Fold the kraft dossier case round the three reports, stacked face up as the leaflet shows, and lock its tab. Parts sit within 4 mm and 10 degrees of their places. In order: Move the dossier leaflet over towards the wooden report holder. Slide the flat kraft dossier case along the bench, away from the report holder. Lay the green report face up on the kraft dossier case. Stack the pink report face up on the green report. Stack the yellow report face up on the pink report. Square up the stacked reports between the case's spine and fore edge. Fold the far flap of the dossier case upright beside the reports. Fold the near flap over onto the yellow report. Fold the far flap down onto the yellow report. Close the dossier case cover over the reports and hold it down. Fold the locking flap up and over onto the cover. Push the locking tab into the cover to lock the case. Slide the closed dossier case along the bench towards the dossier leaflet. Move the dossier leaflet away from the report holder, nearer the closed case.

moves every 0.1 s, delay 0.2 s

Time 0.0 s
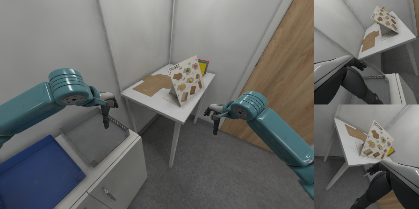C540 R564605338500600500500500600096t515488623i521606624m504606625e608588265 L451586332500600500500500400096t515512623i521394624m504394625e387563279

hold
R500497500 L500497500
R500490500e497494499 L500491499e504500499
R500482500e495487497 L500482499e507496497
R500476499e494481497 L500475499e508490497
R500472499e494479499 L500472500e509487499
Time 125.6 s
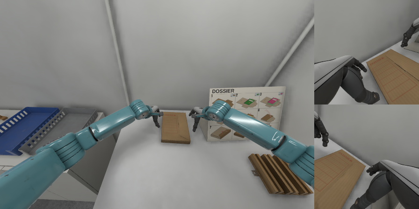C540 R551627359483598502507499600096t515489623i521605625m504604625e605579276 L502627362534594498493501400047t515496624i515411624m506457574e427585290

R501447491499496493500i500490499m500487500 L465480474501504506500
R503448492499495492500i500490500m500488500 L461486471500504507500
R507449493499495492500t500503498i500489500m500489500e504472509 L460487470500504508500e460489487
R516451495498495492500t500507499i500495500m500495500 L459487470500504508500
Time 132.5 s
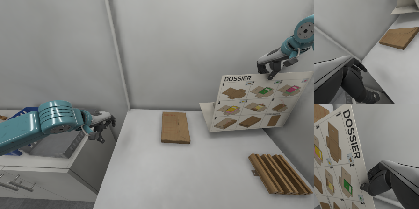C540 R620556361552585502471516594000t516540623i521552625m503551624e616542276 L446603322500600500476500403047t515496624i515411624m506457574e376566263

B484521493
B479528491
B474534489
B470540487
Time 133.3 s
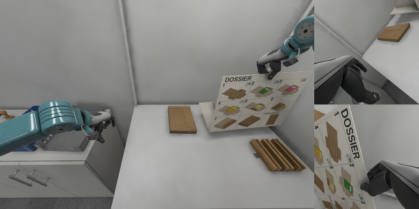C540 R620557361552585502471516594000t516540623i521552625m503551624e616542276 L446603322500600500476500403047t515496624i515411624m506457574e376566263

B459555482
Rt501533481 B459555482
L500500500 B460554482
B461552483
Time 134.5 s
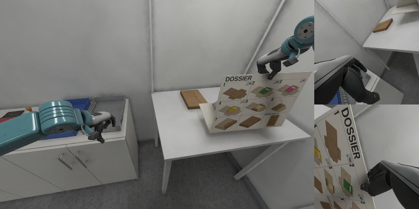C540 R620556361552585502471516594000t515541623i521552625m503551624e617542276 L446603322500600500476500403047t515496624i515411624m506457574e376566264

hold
hold
hold
hold
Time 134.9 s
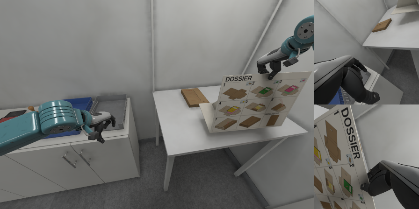C540 R620556361552585502471516594000t515541623i521552625m503551624e617542276 L446603322500600500476500403047t515496624i515411624m506457574e376566263

hold
R493499499
R485501499500501500500
R474503498500502500500
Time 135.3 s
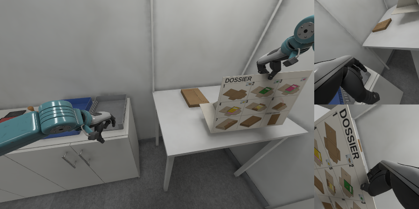C540 R620556361552585502471516594000t515541623i521552625m503551624e616542276 L446603322500600500476500403047t515496624i515411624m506457574e376566263

R466505497500503500500
R461509497500504500500t500533481
R460512497500504500500
R464514497499503500500
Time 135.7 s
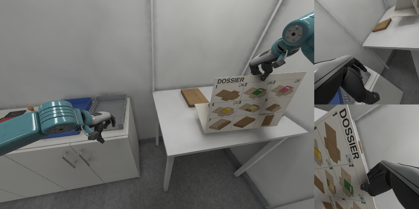C540 R611558360552585501473516595000t515541623i521552625m503551624e615543278 L446603322500600500476500403047t515496624i515411624m506457574e376566263

R469515498499503501500
R477518498
R485521498500501500500
R494519499
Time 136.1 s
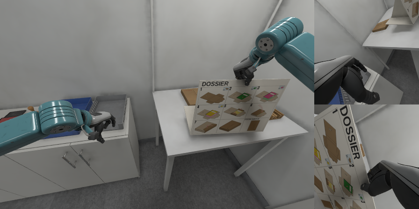C540 R597563359553585498477516596000t515541623i521552625m503551624e611546282 L446603322500600500476500403047t515496624i515411624m506457574e376566263

R498516500
R500512500
R500509501
R500507506
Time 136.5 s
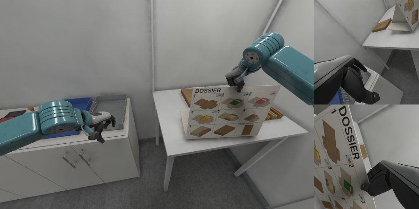C540 R592572359552585497479516596000t515541623i521552625m503551624e611550282 L446603322500600500476500403047t515496624i515411624m506457574e376566263

R500506512e495498505
R499506519
R499507524
R499509526
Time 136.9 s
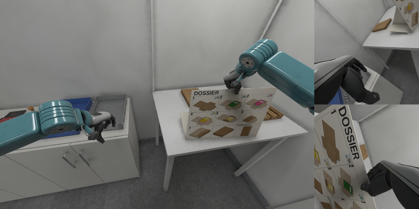C540 R592575360552585497479516596000t515541623i521552625m503552624e610551282 L446603322500600500476500403047t515496624i515411624m506457574e376566263

R499509525
R499510523
R500510520
R500507515i498477487m502487493
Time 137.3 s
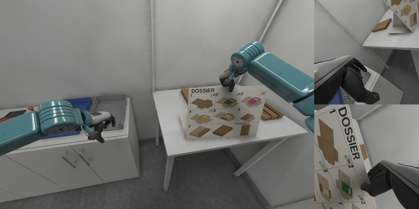C540 R591579371552585496479517596000t514541623i521552625m503553625e603551288 L446602322500600500476500403047t515496624i515411624m506457574e376566263

R500504509
R500502504
hold
hold
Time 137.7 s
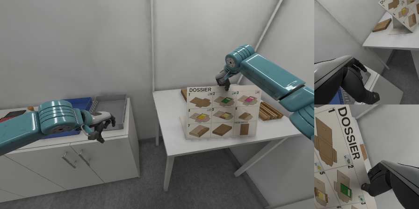C540 R591582378552585496479517596000t514541623i521552625m506554625e598551291 L446603322500600500476500403047t515496624i515411624m506457574e376566263

Rt501525488i498482491m498490494
Rt500509497i499494498m499497499
Rt500499500i500501500m501500500
Rt500499500i501501500m501501500
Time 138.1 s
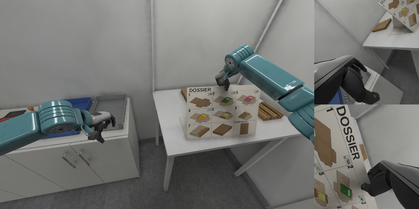C540 R591582378552585497479516596000t514541623i521552625m506554626e597551292 L446603322500600500476500403047t515496624i515411624m506457574e376566263

Rt500499499i501501499m501501499
Rt500498499i500502499m500502499
Rt500494500i500506500m500506500
Rt501486501i500513500m499511500
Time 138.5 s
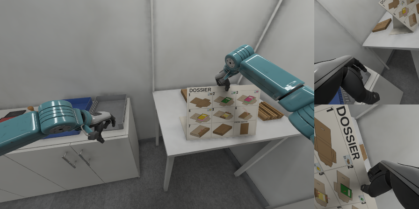C540 R591582378552585497479516596001t514539623i522555625m507556626e597551292 L446603322500600500476500403047t515496624i515411624m506457574e376566263

Rt501483502i500516501m498515500
Rt501482501i500517501m498517500
Rt501482501i499517501m498517500
Ri499512500
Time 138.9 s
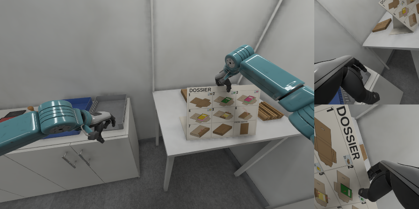C540 R591582378552585497479516596031t514524624i522570625m506570625e598551291 L446603322500600500476500403047t515496624i515411624m506457574e376566263

Rt500493500
hold
hold
hold
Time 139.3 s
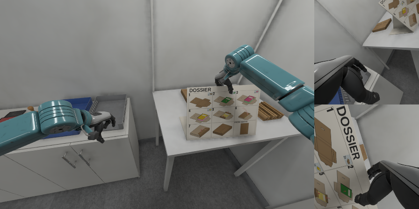C540 R591582378552585497479516596059t515509625i521584626m505584625e598551291 L446602322500600500476500403047t515496624i515411624m506457574e376566263

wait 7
R500497501
R500492503
R499485504
R498480505
R500476504
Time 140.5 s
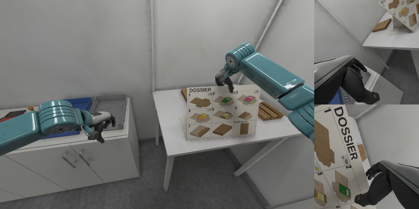C540 R591580379552585497479516596060t515509624i521584626m505584625e597550292 L446602322500600500476500403047t515496624i515411624m506457574e376566263

R504475501
R514476495
R524478489
R533483485
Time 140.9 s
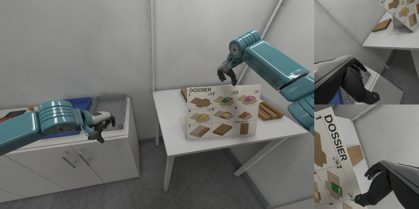C540 R592570380552585497479516596060t515509624i521584626m505584625e594545294 L446603322500600500476500403047t515496624i515411624m506457574e376566263

R536488484
R530494487
R521497491
R510498496
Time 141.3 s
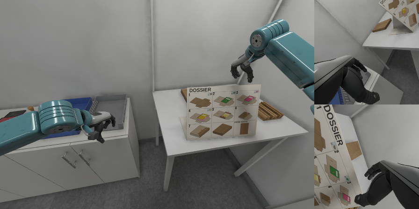C540 R606564374552585497479516596060t515509624i521584626m505584625e602543289 L446602322500600500476500403047t515496624i515411624m506457574e376566263

R503499499e503496497
hold
hold
hold
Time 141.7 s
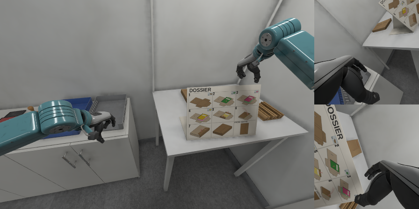C540 R610563373552585497479516596060t515509624i521584626m505584625e606543286 L446603322500600500476500403047t515496624i515411624m506457574e376566263

hold
hold
hold
hold
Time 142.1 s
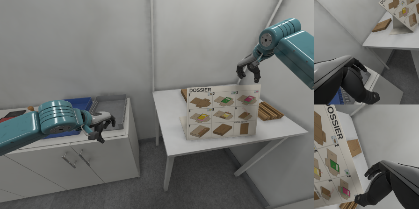C540 R610563373552585497479516596060t515509624i521584626m505584625e606542286 L446603322500600500476500403047t515496624i515411624m506457574e376566263

hold
hold
hold
hold
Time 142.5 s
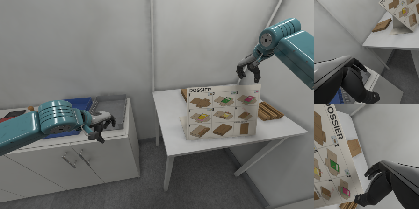C540 R610563373552585497479516596060t515509624i521584626m505584625e606542286 L446603322500600500476500403047t515496624i515411624m506457574e376566263

done
